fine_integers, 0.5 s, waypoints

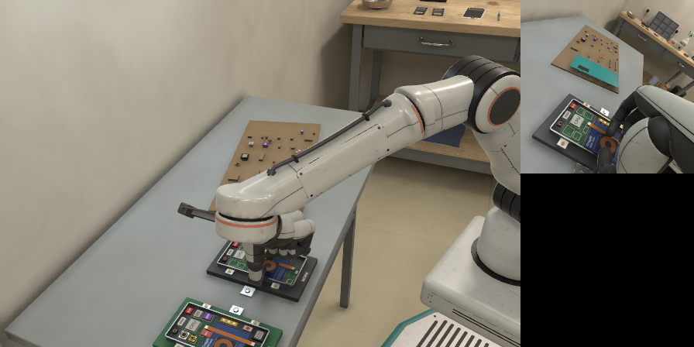R 387 458 28, 8 2 -100, 29 -96 0, 10, tips 24 43 154, 25 87 157, 9 62 97, -14 58 86, -31 57 78. Base. Camera -74 927 706, 58 -58 -57, -74 -67 -5
38668,45831,2810,-30929,-4600,-1316,976,2413,4319,15437,2496,8662,15685,908,6187,9740,-1401,5812,8617,-3058,5712,7809,0,0,0

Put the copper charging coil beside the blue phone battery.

38710,45905,2258,-30848,-4944,-951,581,2418,4571,15340,2516,8401,15563,897,6185,9815,-1414,5836,8584,-3006,5710,7808,19,20,-1
